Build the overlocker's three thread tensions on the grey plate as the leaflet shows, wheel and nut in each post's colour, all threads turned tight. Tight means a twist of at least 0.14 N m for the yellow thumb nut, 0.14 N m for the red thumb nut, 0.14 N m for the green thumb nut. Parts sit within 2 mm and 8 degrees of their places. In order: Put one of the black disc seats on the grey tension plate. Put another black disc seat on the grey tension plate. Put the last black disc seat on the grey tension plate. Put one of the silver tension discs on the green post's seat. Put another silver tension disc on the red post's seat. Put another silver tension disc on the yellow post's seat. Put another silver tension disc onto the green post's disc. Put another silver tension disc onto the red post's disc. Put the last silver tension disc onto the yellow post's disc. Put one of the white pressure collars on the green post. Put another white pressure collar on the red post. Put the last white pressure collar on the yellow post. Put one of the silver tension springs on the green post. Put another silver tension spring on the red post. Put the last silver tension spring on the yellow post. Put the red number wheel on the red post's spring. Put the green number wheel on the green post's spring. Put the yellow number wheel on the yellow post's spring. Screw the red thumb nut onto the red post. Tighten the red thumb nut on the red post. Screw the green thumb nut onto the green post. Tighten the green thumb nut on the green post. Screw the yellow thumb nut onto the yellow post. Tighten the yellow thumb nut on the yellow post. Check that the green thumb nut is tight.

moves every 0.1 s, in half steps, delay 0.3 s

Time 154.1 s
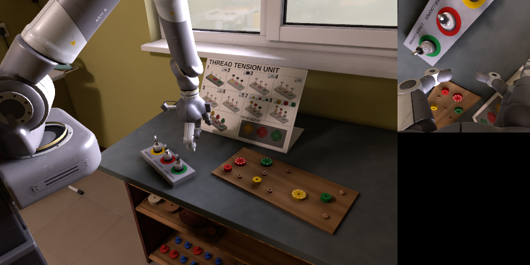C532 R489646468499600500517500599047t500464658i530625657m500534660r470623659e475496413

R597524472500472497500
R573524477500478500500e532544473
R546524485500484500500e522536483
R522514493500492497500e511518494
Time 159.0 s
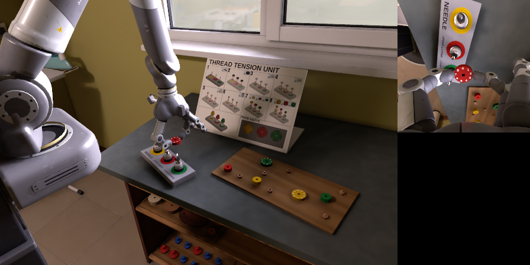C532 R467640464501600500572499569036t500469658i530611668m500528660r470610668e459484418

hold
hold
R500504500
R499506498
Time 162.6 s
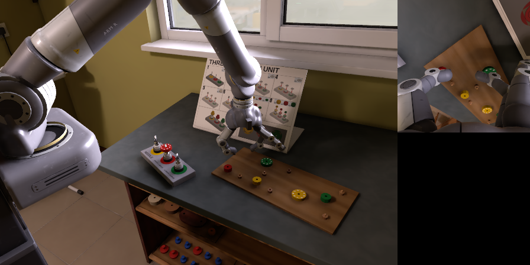C532 R530651456499600500599501516046t500464658i530619662m500534660r470625657e483506410

R524514499500506497500i500503497
Ri500503497
hold
Ri500505496
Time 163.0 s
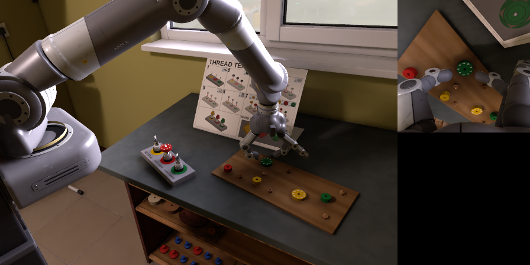C532 R546657454499600500600501505046t500464658i530617663m500534660r470625657e491518409

R500502500
R500510500
R497518500i500505496
R498524501i500504496
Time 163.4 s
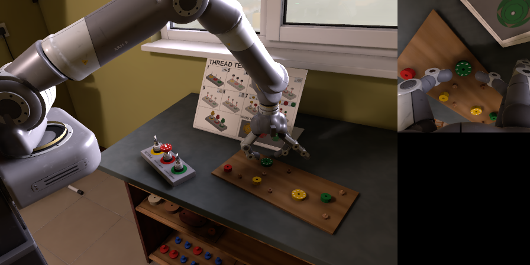C532 R546657454500600500600500504046t500464658i530617664m500534660r470625657e491519410

R500526500
R500520500i500504496
R500512500
R500506500
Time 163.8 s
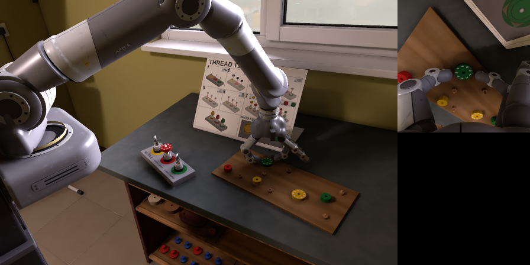C532 R546661454500600500600500504046t500464658i530621660m500534660r470625657e492521410

hold
Rt500503501i500504497m500496501
hold
Rt500503500
Rt500506500m500495500
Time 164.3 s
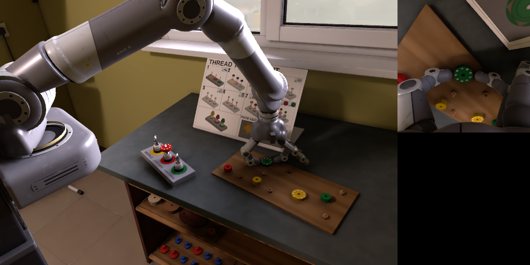C532 R546663454500600500600500504046t500464657i530621660m500533659r470625657e492523411

hold
Rm500495500
Rt500504501m500499501
Rt500499500i500498501m500498500r500498501
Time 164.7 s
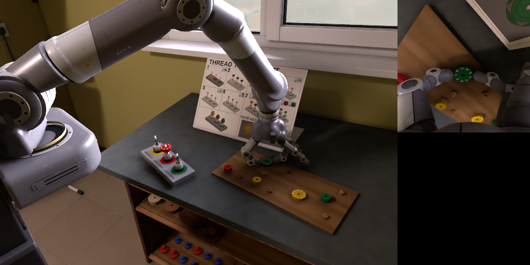C532 R546663454500600500600500504039t500467658i530624657m500529660r470625657e492523411

Rt500500499i500494505r500495504
R500506500t500501499i500493506m500497499r500493506
Ri500494505r500494505
Ri500492506r500493506
hold
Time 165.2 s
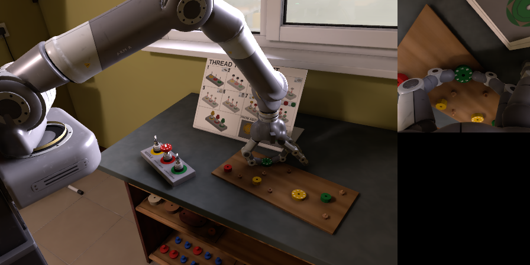C532 R546663454500600500600500504034t500469657i530621660m500527659r470621659e492523411

Ri500495504r500495503
R500500500i500497502r500499501
R500498500r500499500
R500490500r500498501
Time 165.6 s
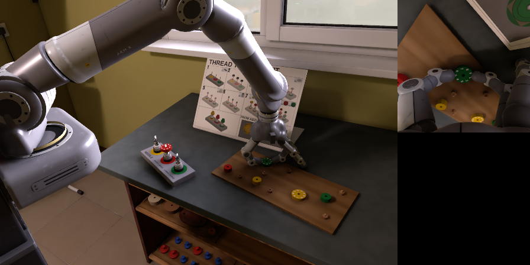C532 R546663454500600500600500504034t500470657i530613666m500527659r470614666e492523411

R500478500r500500499
R500458500500496500500r500499501
R493444500500490500500r500499501
R466434498500484500500
R435436494500482500500
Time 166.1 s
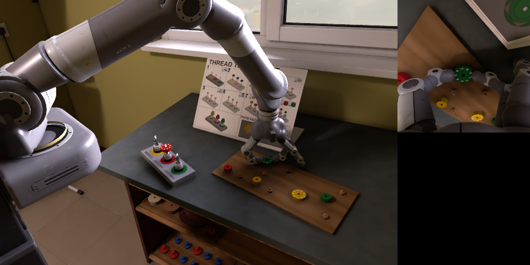C532 R546660454500600500600500504034t500470657i530611668m500527659r470611667e492521410

R410456493498480501500e461432482
R394478492498478501500
R387490493500478503500
R385488494500480503500
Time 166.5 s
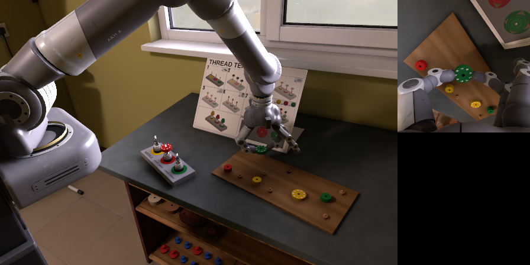C532 R539647453501600500599499515034t500470657i530611668m500527659r470611668e485508408

R387488493498480501500
R388488492498480501500
R388488492500480503500
R388488492500478503500
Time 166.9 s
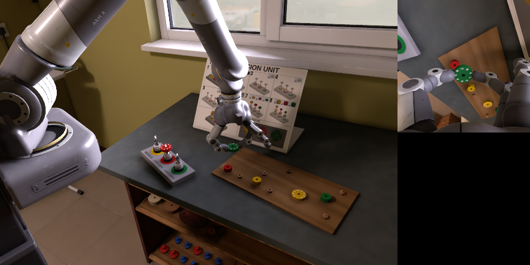C532 R515643452501600500595499531034t500470657i530611668m500527659r470611668e476495406

R390490493500478503500
R398490494500480503500
R422496493500484500500
R448504494500488500500e484492509
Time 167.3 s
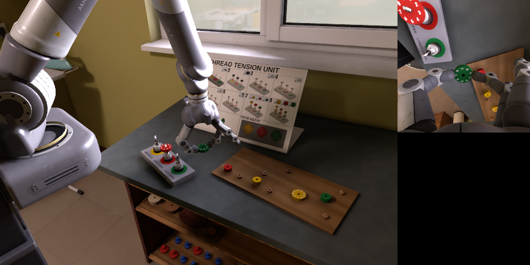C532 R490641450501600500589499546034t500470657i530611668m500527659r470611668e465485409

R473506498
hold
hold
R500502500
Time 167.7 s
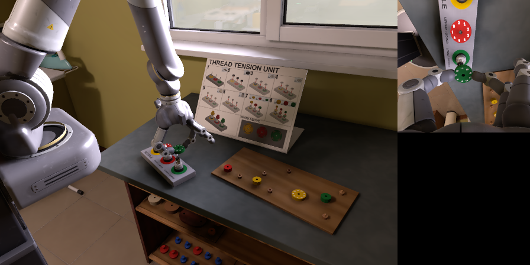C532 R472640449501600500582499557034t500470657i530611668m500527659r470611668e457480412

R498506501
R498510501
R500510500
R502510499
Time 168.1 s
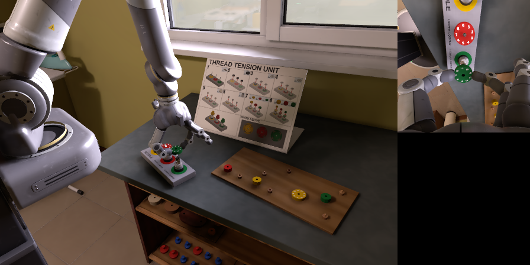C532 R471640449501600500582500557034t500470657i530611668m500527659r470611668e457481412

R502512499
R500518500
R500522500t500501500
R500516500m500499500
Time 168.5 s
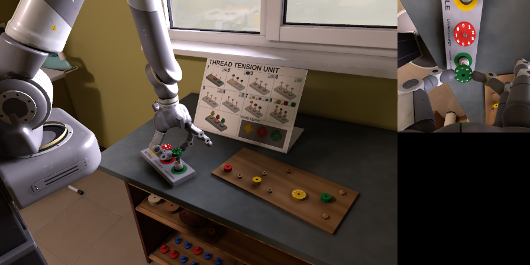C532 R471642449500600500582500557034t500470657i530611668m500527659r470611668e459482414

R500506500t500499500m500501500
Rt500498500m500502500
Rt500496500m500504500
R500500500t500495500m500505500
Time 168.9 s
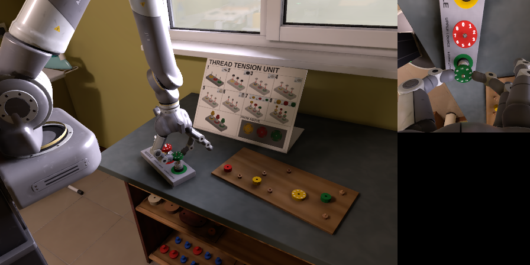C532 R472646449500600500582500557034t500469657i530611668m500527659r470611668e460484417

Ri500506496r500506496
Ri500510493m500503500r500510493
Ri500511492r500511492
R500496500i500508494r500508493
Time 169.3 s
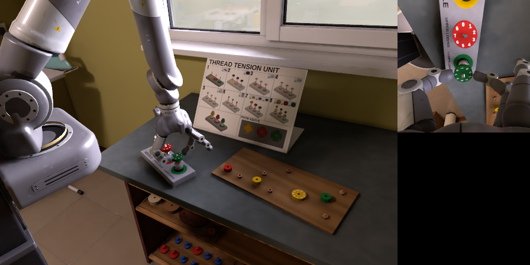C532 R471647449500600500582500557041t500467657i530611668m500530660r470611668e460484418

R502488499i500504496
R509468496i500502498r500504496
R523456490i500503497
R556472478
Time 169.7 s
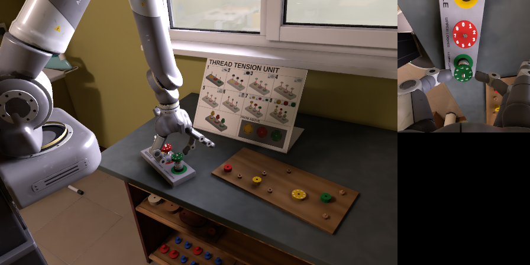C532 R471646449500600500582500557046t500464657i530622659m500533660r470621660e460484418

R591494464
R607512456i500505496
R611520454
R609522455i500503497
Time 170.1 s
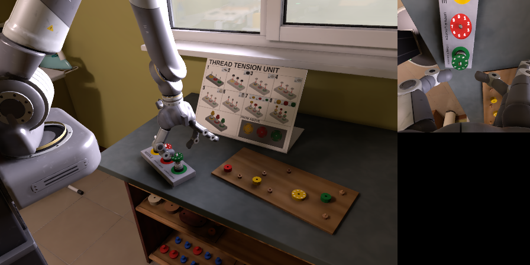C532 R477639447501600500582499557046t500464657i530621660m500533660r470620661e459481409

R610520457e552544453
R612520456
R611520454
R609522455
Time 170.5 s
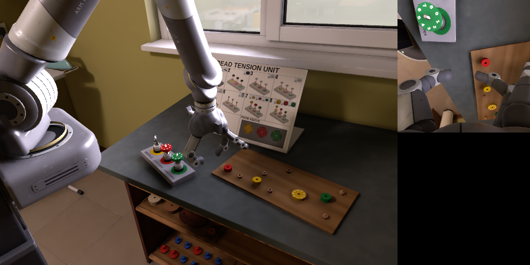C532 R501643437500600500582500557046t500464657i530625657m500533660r470620661e471488398

R609522458
R610520457
R609520455
R606520458e537566472
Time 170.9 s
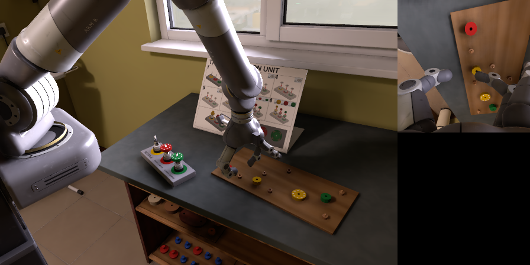C532 R526648427500600500582500557046t500464657i530625657m500533660r470620661e481499388

R600522460
R577522469
R550522480
R521514492
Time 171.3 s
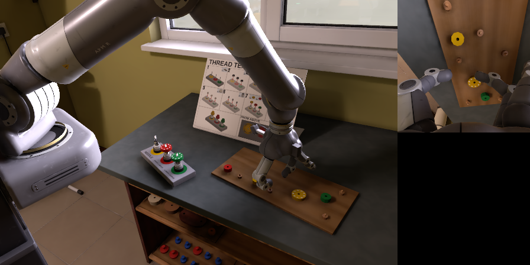C532 R549652417499600500582500557046t500464657i530625657m500533660r470620661e490513381

R506504498
hold
hold
hold
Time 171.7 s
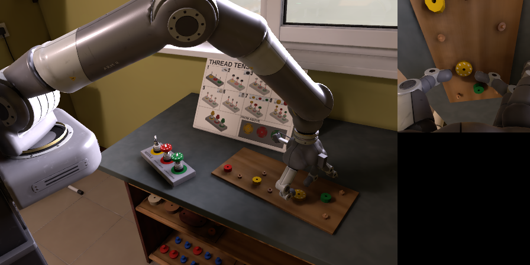C532 R561657412500600500582500557046t500464657i530625657m500533660r470620661e494523379

hold
R500510500
R501520502
R501526502
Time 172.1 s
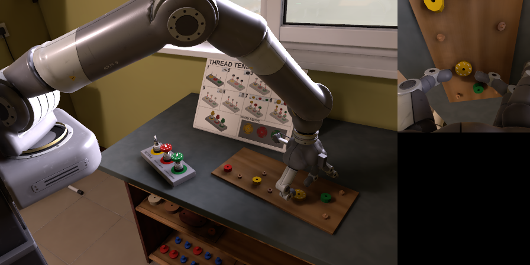C532 R562657412500600500582500557046t500464657i530625657m500533660r470620661e494522380

R500526500
R497520500
R500512500
Rr500507494
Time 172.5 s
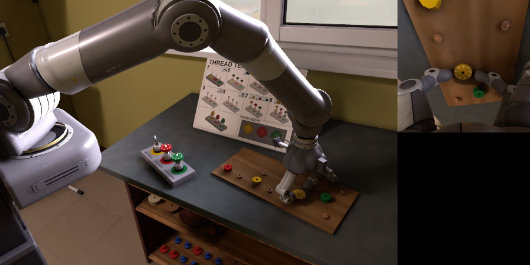C532 R562661412500600500582500557046t500464657i530625657m500533660r470620661e495525380

Rm500501501r500507493
Rt500503501m500497501r500504496
Rt500504501m500496501r500502498
Rr500502498
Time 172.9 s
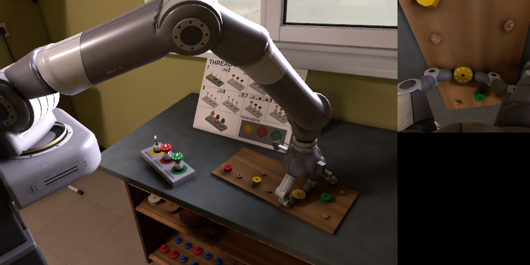C532 R562663412501600500582500557046t500464657i530625657m500533659r470622659e496527380

Rt500506500m500496500
Rm500496500
Rt500505500m500496500
Rt500500499i500498501m500498500r500502498
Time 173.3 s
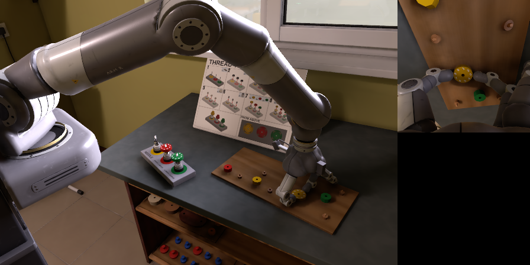C532 R562663412500600500582500557040t500467658i530625657m500529660r470622660e496527381

Ri500494505r500499500
Ri500493506m500498499r500498502
Rt500501500m500497500r500498502
Ri500494505r500498502
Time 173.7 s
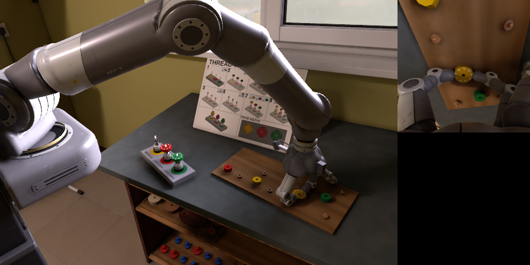C532 R562663412500600500582500557036t500469657i530623658m500528660r470621660e496527381

Ri500493505
hold
hold
R496502498t500503500i500494504r500498501
R496498498
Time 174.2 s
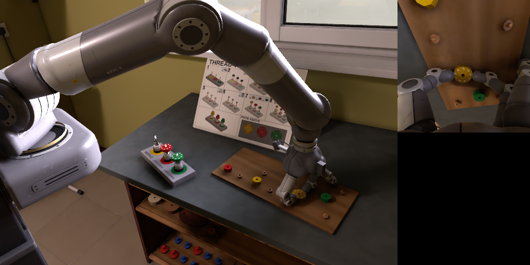C532 R562663412501600500582499557036t500468657i530617663m500527660r470619662e496526380

R497492500
R496482501
R483466508
R467452520
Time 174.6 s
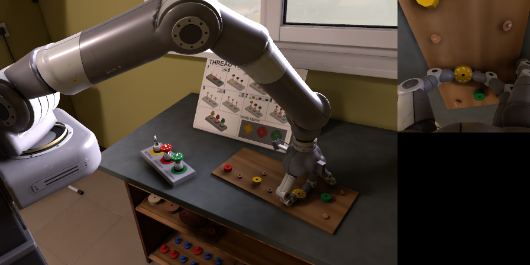C532 R562662412501600501582498557036t500469658i530614665m500527660r470614666e496526380

R435456539
R407470556e470438523
R394480562e469442529
R393482564
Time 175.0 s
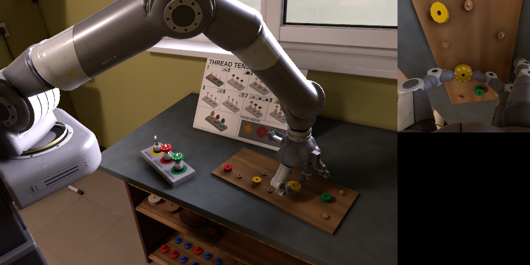C532 R557654415501600500582499557036t500469658i530611667m500528660r470611668e493519381

R393482564
R393482564
R393482564
R394482562
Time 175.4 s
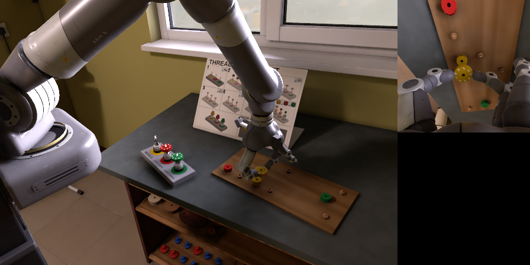C532 R534649429501600500582499557036t500469658i530611667m500528660r470611668e486505388

R394482562m500496498e463466543
R393482564
R393482564
R394482565
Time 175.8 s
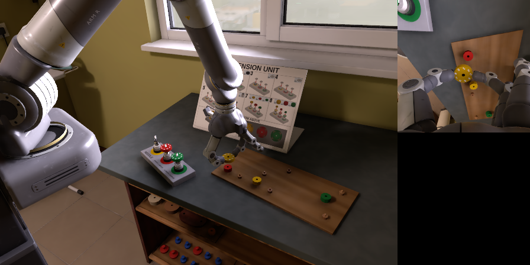C532 R510645443501600500582499557036t500469658i530611667m500528660r470611668e477495399

R393482564
R394482562
R394482562
R394482562e459486541
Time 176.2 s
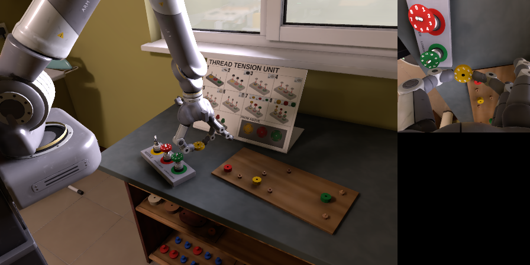C532 R487641458501600500582499557035t500469658i530611667m500527660r470611668e467488411

R394484562
R403488558
R427508543
R456524525
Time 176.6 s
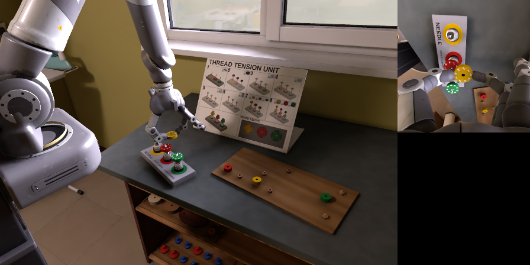C532 R463637472501600500582499557035t500469658i530611667m500527660r470611668e456483422

R483520510
R497508502
hold
hold
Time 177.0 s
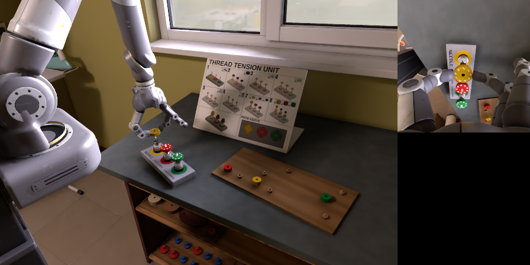C532 R450640480501600500582500557035t500469658i530611667m500527660r470611668e449484432

R502502499
R502506499
R500508500
R500510500
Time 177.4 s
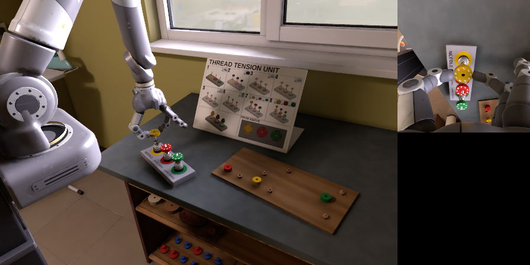C532 R450640480500600500582500557035t500469658i530611667m500527660r470611668e449484433

R500510500
R500512500
R500518500
R500522500m500498499r500505497
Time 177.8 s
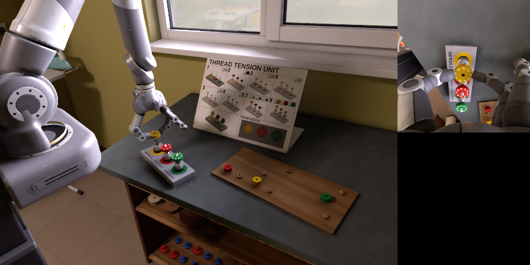C532 R450642480500600500582500557035t500469658i530611667m500527660r470611668e449485434

R500516500t500501500m500499500r500502499
R500506500t500499500m500501500r500499500
Rt500497500m500502500r500498501
R500500500t500496500m500503500r500497502
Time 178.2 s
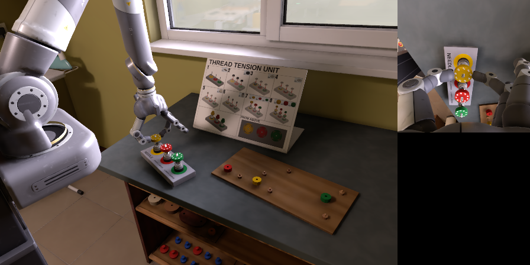C532 R450646480500600500582500557036t500469658i530611667m500527660r470613667e450488437

Rt500496500i500502499m500505500r500502499
Ri500507495r500507495
Ri500510493r500510492
Ri500510493r500509493
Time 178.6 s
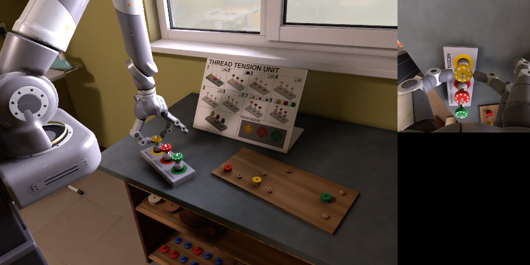C532 R450647480500600500582500557041t500466658i530611667m500530660r470611668e450488438

R500494500i500507494r500508494
R500488500
R500472500i500503497r500503498
R502458499
